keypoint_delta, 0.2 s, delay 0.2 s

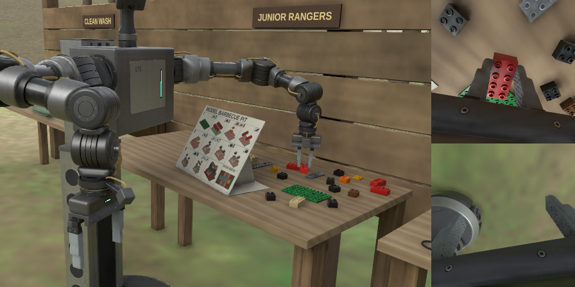R -221 412 790, 0 100 0, -41 0 -91, 110. L 368 463 1639, 0 100 0, 98 0 -22, 31. Base. Camera 541, 1 23 97, 100 -3 0

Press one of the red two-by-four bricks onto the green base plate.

R503500501500500500500499500 L500500503471500507530500493 B500500486
